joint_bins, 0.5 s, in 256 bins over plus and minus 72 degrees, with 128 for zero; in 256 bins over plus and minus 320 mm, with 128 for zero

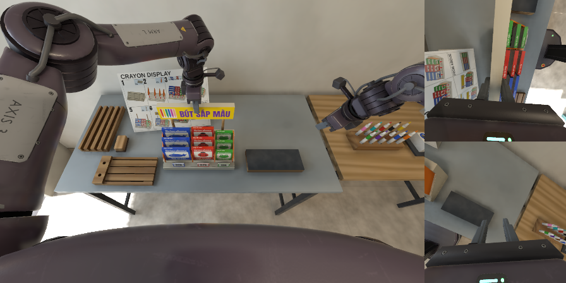R joints 74 80 -77 106 -68 -13 79, 512 -399 290, 38 0 -92, 52 -83 21, 34. L joints 103 3 -123 57 -69 28 56, 603 59 274, -1 0 -100, -100 0 1, 22. Torso joints 876. Base. Head 0 57. Camera 127 -3 773, 54 0 -84, 0 -100 0

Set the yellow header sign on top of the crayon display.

128 128 128 128 128 128 128 79 128 128 128 127 128 128 128 0 128 128 128 128 128 128
